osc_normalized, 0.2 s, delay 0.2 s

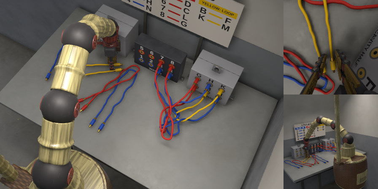R 685 216 21, -1 1 -100, 87 49 0, 29. Base. Camera -112 -385 1450, 44 23 -87, 50 -86 2

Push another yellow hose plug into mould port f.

[0.002, 0.001, -0.002, 0.000, 0.000, 0.000, 1.00, 0.000, 0.000, 0.000]
